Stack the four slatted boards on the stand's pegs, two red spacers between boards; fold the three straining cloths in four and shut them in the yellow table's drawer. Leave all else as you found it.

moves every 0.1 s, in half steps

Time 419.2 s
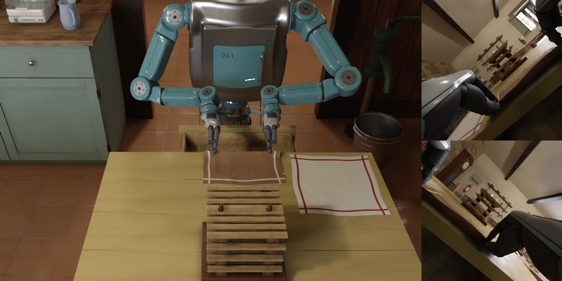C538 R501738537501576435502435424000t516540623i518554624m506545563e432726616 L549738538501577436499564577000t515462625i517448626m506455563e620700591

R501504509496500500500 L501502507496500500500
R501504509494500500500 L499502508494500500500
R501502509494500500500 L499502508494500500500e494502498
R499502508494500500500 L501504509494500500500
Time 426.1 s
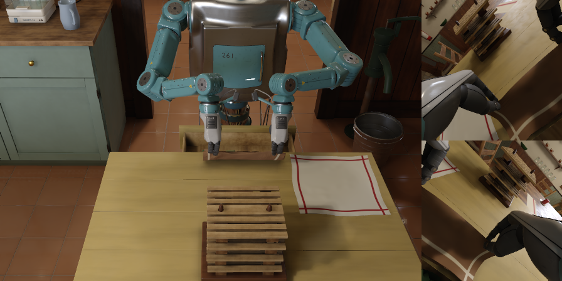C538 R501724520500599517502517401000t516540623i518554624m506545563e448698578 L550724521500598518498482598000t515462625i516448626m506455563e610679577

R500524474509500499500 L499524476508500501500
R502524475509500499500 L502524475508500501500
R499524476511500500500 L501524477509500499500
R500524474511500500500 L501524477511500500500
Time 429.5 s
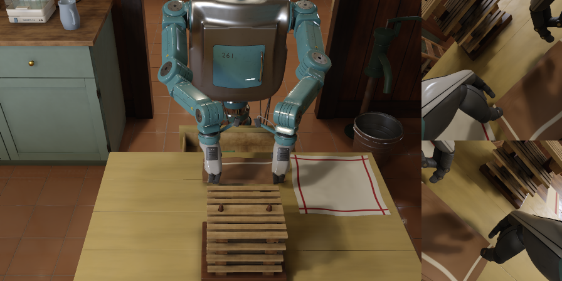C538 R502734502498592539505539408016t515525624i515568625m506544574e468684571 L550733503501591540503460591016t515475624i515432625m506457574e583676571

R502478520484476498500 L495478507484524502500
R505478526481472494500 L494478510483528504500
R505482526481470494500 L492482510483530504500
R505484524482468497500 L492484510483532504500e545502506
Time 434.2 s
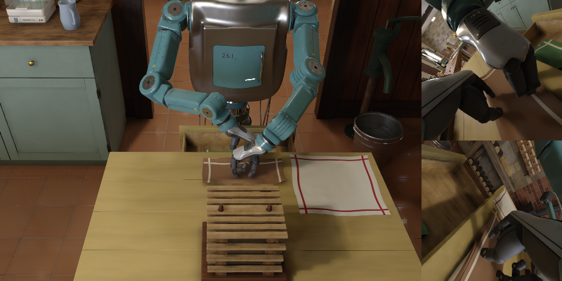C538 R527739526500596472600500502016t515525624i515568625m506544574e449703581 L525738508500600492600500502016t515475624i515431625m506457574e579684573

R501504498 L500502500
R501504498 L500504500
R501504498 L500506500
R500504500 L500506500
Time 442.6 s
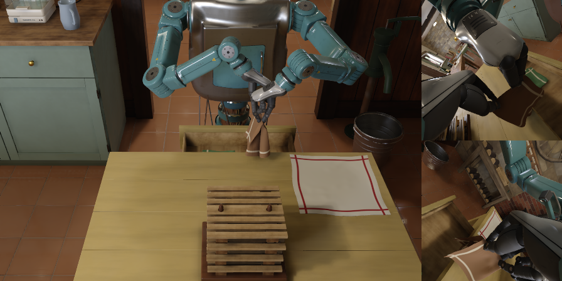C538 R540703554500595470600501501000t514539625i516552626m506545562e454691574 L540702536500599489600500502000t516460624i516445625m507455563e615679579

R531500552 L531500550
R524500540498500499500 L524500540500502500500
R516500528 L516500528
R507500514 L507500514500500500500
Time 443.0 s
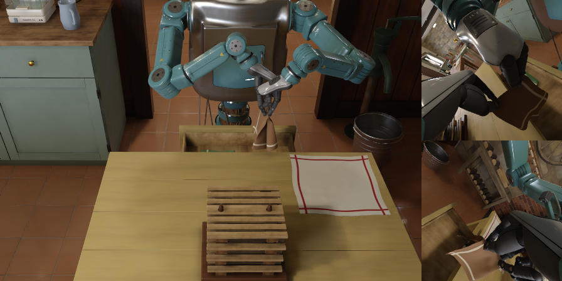C538 R544703561500595468600500501000t514539625i516552626m506545562e458692574 L545702544500599488600500501000t516460624i516445625m507455563e623681584

L503500503
hold
R500500500
hold
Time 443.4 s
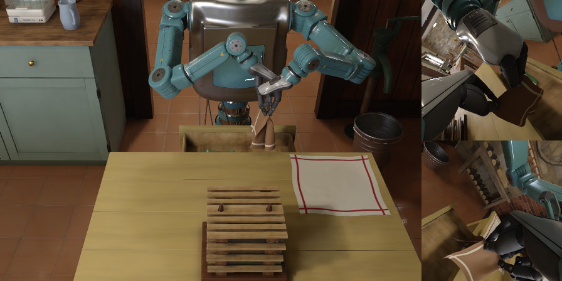C538 R544703562500595468600500501000t514539625i516552626m506545562e459692574 L545702544500599488600500501000t516460624i516445625m507455563e624681584

hold
hold
hold
hold
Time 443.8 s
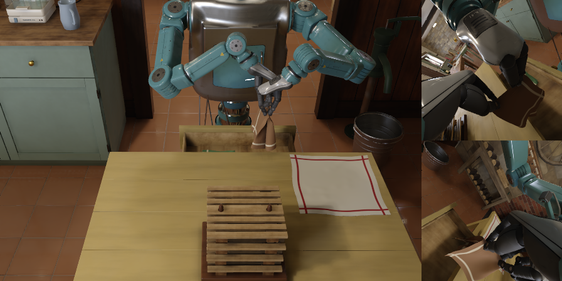C538 R544703562500595468600500501000t514539625i516552626m506545562e459692574 L545702544500599488600500501000t516460624i516445625m507455563e624681584

hold
hold
hold
hold
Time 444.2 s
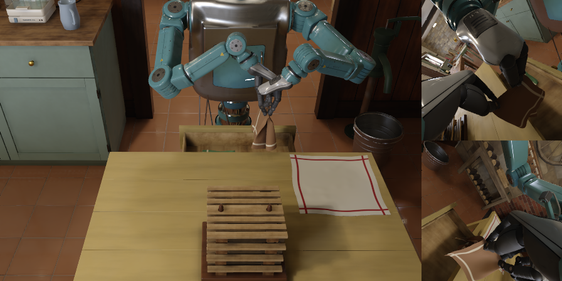C538 R544703562500595468600500501000t514539625i516552626m506545562e459692574 L545702544500599488600500501000t516460624i516445625m507455563e624681584

hold
R498498495498500499500 L498496495
R495494491496500500500 L496492490498500499500
R493492486491500501500 L493486486496500500500
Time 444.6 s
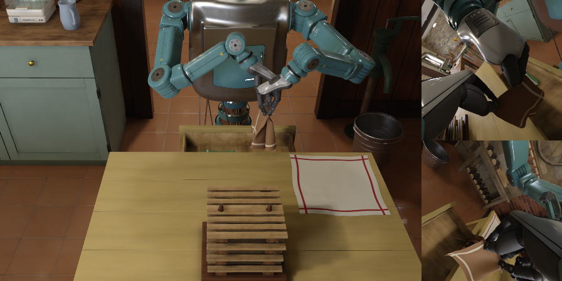C538 R544702560500594466600500501000t514539625i516552626m506545562e458692574 L544701543500599487600500501000t516460624i516445625m507455563e623680583

R492490482489500500500 L492482484496500500500
R491490479489500500500 L489480480
R489492478489500500500 L489480478496500500500
R489494478489500500500 L489482478
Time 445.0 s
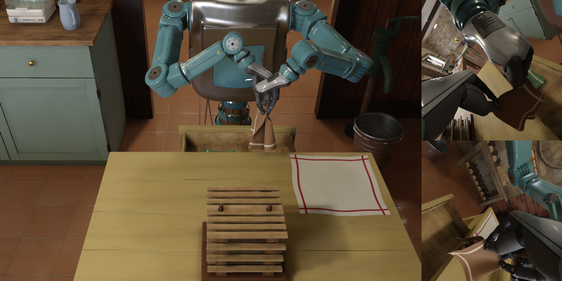C538 R542700555500591458600500501000t514539625i516552626m506545562e456691573 L542697538500599484600500501000t516460624i516445625m507455563e620678581

R489494478489500500500 L491484481
R489496478487500499500 L491488481498500499500
R489498478487498499500 L489488480496500498500
R489502478487500501500 L491488479496500500500
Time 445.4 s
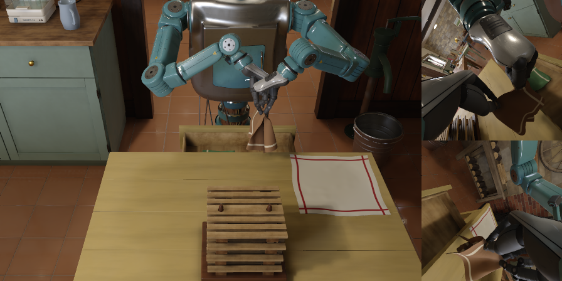C538 R539699550501587450600500502000t514539625i516552626m506545562e453690573 L540694534500599483600500501000t516460624i516445625m507455563e616676578

R489502478487500501500 L491490481
R491502479487500499500 L491492481e487486490
R489502478487500499500 L489492478498500499500
R488504476487500501500 L489492478
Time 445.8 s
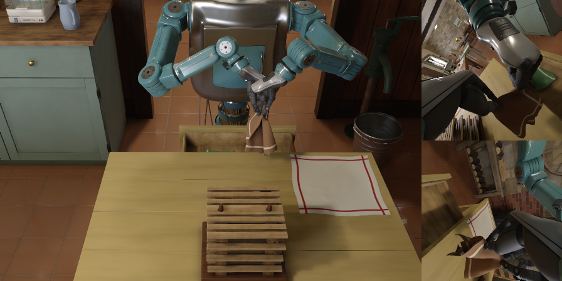C538 R537699545501581442600500502000t514539625i516552626m506545562e450691574 L538692530500598482600500501000t516460624i516446625m507455563e613673576

R490504476485500500500 L489492480497500501500
R490506476486500498500 L489492480
R488506476486500498500 L489492480498500499500
R489506474485500500500 L489494480498498499500
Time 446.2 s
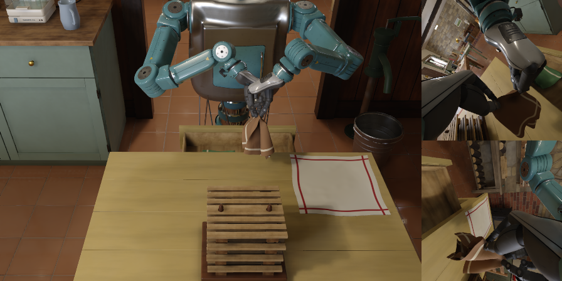C538 R535700539501574433600500502000t514539625i516552626m506545562e446692575 L535691525500598481600500501000t516460624i516446625m507455563e609672575

R491508475485500500500 L491496479
R490510476485500500500 L491496479497500501500
R489510478485500500500 L491498481
R492508482489500500500 L491498485498500499500
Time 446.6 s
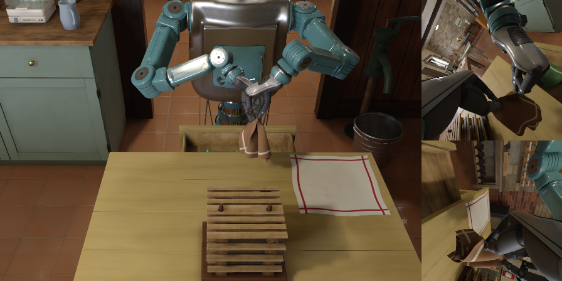C538 R533702535501567426600501502000t514539625i516552626m506545562e443694577 L534690521500598480600501501000t516460624i516446625m507455563e605670573

R496506488494500500500 L493498491
R498504495
R499500497498500499500
R500500500
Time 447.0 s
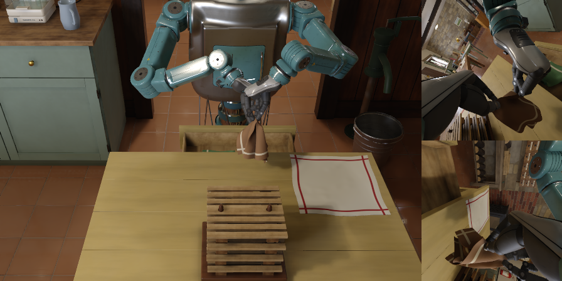C538 R532702533501565424600500502000t514539625i516552626m506545562e442695578 L533690520500598479600500501000t516460624i516446625m507455563e604670573

hold
hold
hold
hold
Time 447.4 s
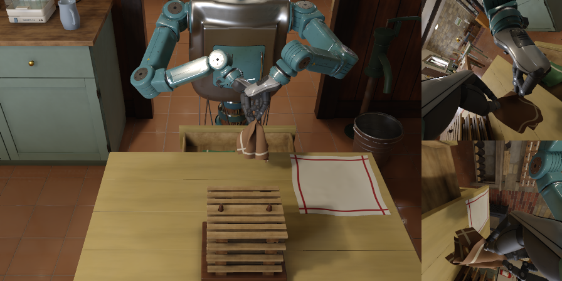C538 R532702533501565424600500502000t514539625i516552626m506545562e442695578 L533690520500598479600500501000t516460624i516446625m507455563e604670573

hold
hold
hold
hold
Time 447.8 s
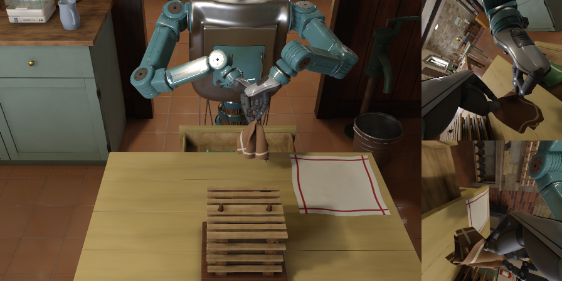C538 R532702533501565424600500502000t514539625i516552626m506545562e442695578 L533690520500598479600500501000t516460624i516446625m507455563e604670573

hold
hold
hold
hold
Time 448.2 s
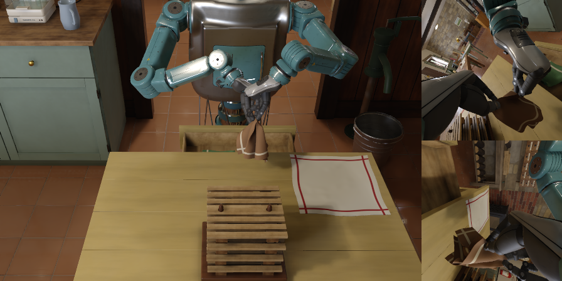C538 R532702533501565424600500502000t514539625i516552626m506545562e442695578 L533690520500598479600500501000t516460624i516446625m507455563e604670573

hold
Lt501486495i503515494m500500501
Lt500498498i501503498m500499503
Lt500511500i499490500m500503507
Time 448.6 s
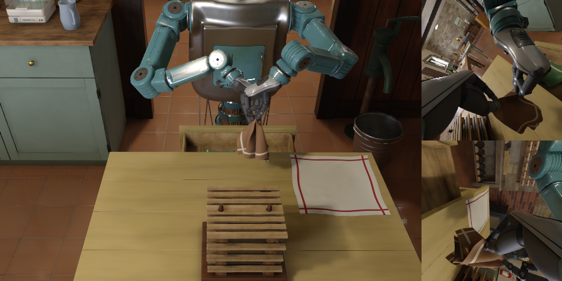C538 R532702533501565424600500502000t514539625i516552626m506545562e442695578 L533690520500598479600500501000t516461624i517445625m507455565e604670573

Lt499516501i498485500m500500507
Lt499516501i498484500
Lt500509500i499492500m500499504
Lt500503500
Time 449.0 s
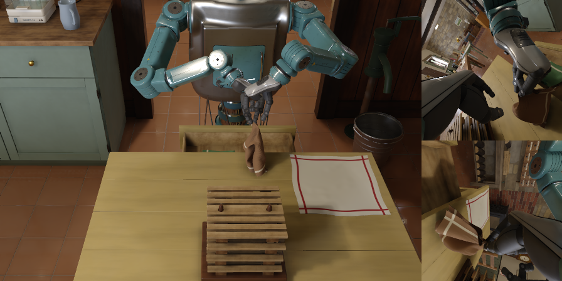C538 R532702533501565424600500502000t514539625i516552626m506545562e442695578 L533690520500598479600500501019t515476624i515430625m507455571e604670573

hold
Lm500501501
hold
Lm500501501
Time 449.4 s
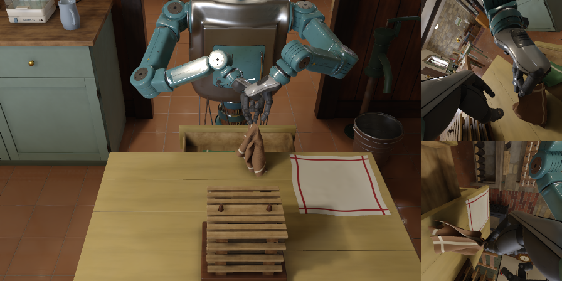C538 R532702533501565424600500502000t514539625i516552626m506545562e442695578 L533690520500598479600500501019t515477624i515430625m507456573e604670573

hold
hold
R498500499 L507494499
R494498500 L514486497t500501500i500499500
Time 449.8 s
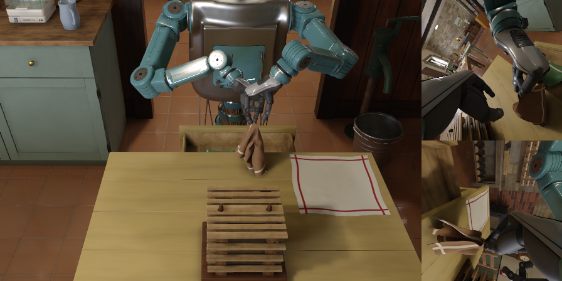C538 R532702533501565424600500502000t514539625i516552626m506545562e442695578 L534689520500598479600500501018t515477624i515430625m507457574e604670573

R491498501 L524478495
R487496499 L530476495t500502500i500498500
R487494499 L532478496
R487492499 L531484498t500502500i500498500
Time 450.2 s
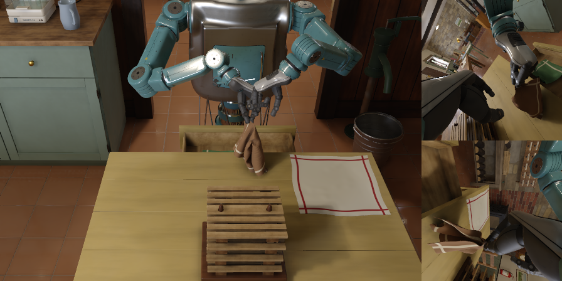C538 R530701533501565424600500502000t514539625i516552626m506545562e440694578 L539685519500598479600500501021t515478624i515428625m507457574e606667573

R484490498 L530494500498500499500
R483486495 L532500500496500498500t500502500i500498500
R483478489 L536502502492500499500
R482472482502500501500 L538502503487500499500
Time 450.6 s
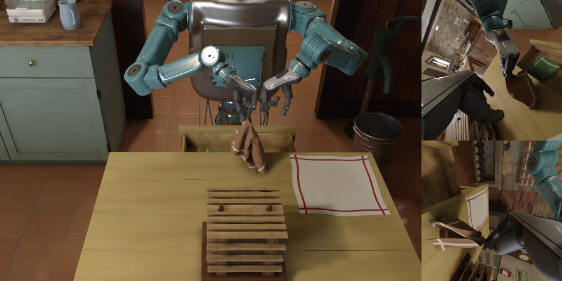C538 R526697531501565424600500502000t514539625i516552626m506545562e437692578 L547684519501597474600500501024t515480624i515426625m507457574e612668575

R479468476 L537502505485500500500t500501500
R480464475504500500500 L535504504483500499500t500501500i500499500
R481460473 L533506505481500499500e544510525
R481462473503500499500 L529504503480500501500
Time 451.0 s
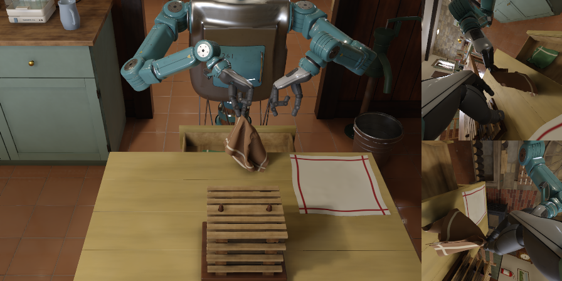C538 R521690525501567426600500502000t514539625i516552626m506545562e435686577 L555685519501592461600500502025t515481624i515425625m507457574e621671580

R483462473503502499500 L522506505480500501500
R485462472 L513506505480500501500
R489466474502500501500 L507508505480500501500
R490468476504500502500 L504510506480500501500
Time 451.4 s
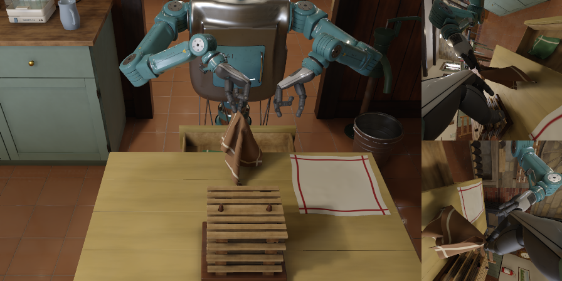C538 R518682520501568427600500501000t514539625i516552626m506545562e435681575 L557686520501585448600500502025t515481624i515425625m507457574e628674585

R491468479 L501512509481500499500
R491468479 L498514514479500498500
R492470477501500498500 L497520518478500500500
R492470477503500499500 L494524519478500500500
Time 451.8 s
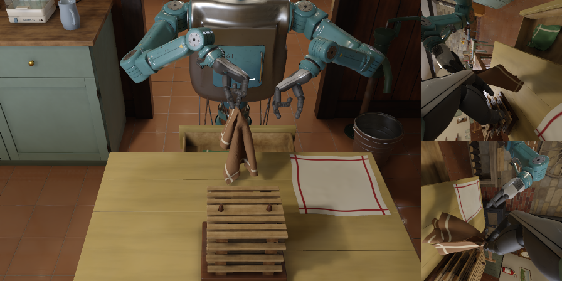C538 R517676515501569428600500501000t514539625i516552626m506545562e436676573 L557689522501577437600500502025t515481624i515425625m507457574e633678590

R494470478 L491524522478500500500
R494470478 L490526524477500499500
R496470479502500501500 L485528526476502501500
R498472480 L483528525478502500500
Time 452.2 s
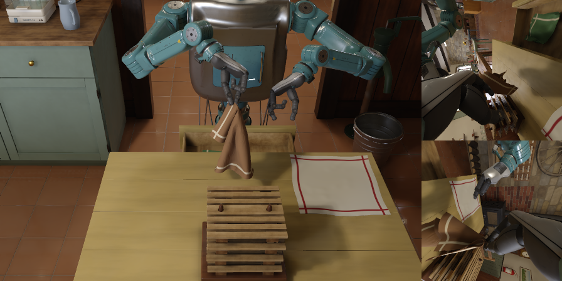C538 R516669510501570429600500501000t514539625i516552626m506545562e439671572 L554695528501564423600500501025t515481624i515425625m507457574e636684596

R499478482 L485522520483500499500
R498486488 L488514512489500500500
R500494496 L495508507494500500500
L498502504
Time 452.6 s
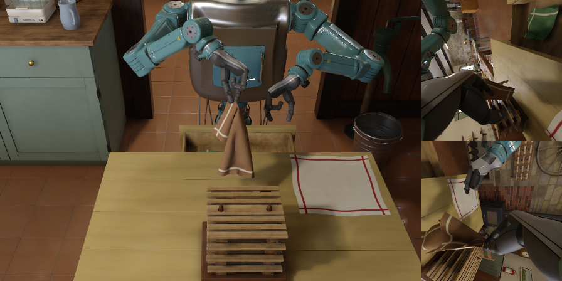C538 R515666508501571429600500501000t514539625i516552626m506545562e440669571 L553697530501557418600500502025t515481624i515425625m507457574e637688598

hold
hold
hold
hold
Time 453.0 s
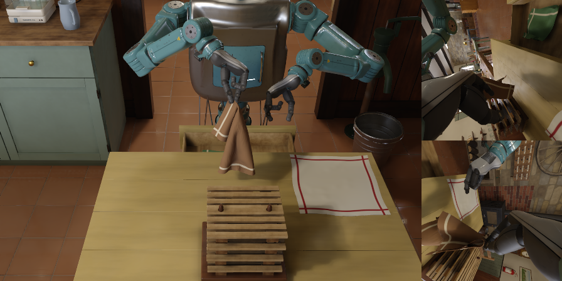C538 R515666508501570429600500501000t514539625i516552626m506545562e440669571 L553697530501557418600500501025t515481624i515425625m507457574e637688598

hold
hold
hold
hold
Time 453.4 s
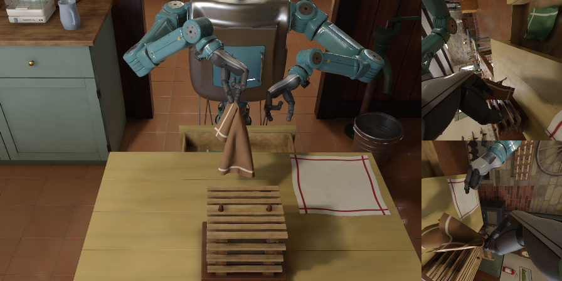C538 R515666508501570429600500501000t514539625i516552626m506545562e440669571 L553697530501557418600500501025t515481624i515425625m507457574e637688598

hold
hold
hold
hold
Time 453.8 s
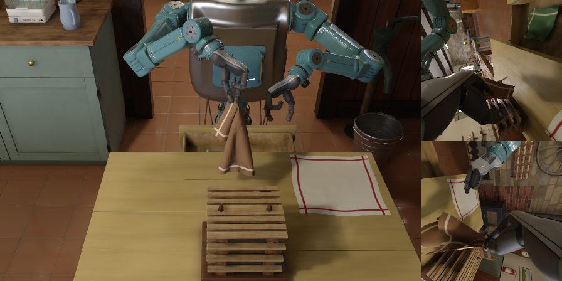C538 R515666508501570429600500501000t514539625i516552626m506545562e440669571 L553697530501557418600500501025t515481624i515425625m507457574e637688598

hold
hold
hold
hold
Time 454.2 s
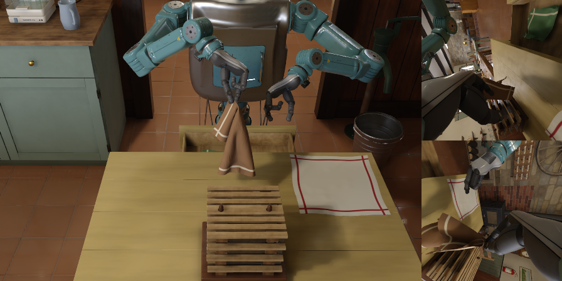C538 R515666508501570429600500501000t514539625i516552626m506545562e440669571 L553697530501557418600500501025t515481624i515425625m507457574e637688598

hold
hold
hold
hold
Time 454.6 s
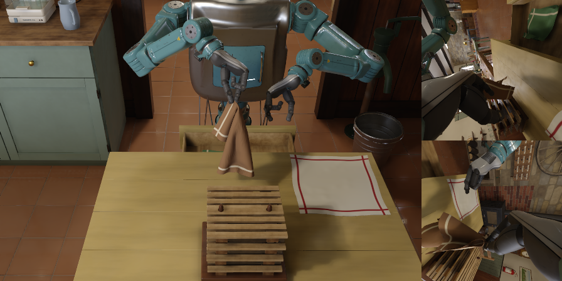C538 R515666508501570429600500501000t514539625i516552626m506545562e440669571 L553697530501557418600500501025t515481624i515425625m507457574e637688598

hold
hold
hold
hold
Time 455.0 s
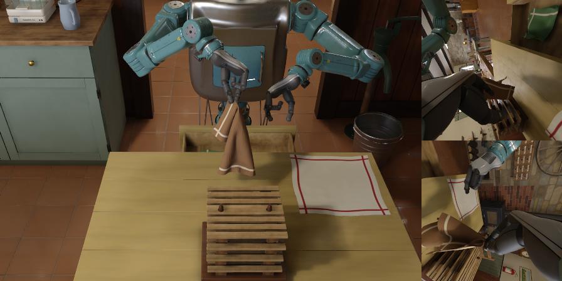C538 R515666508501570429600500501000t514539625i516552626m506545562e440669571 L553697530501557418600500501025t515481624i515425625m507457574e637688598

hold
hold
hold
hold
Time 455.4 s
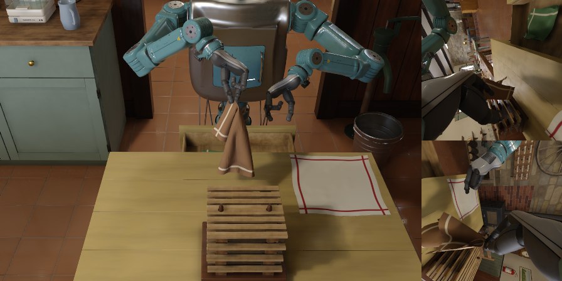C538 R515666508501570429600500501000t514539625i516552626m506545562e440669571 L553697530501557418600500501025t515481624i515425625m507457574e637688598

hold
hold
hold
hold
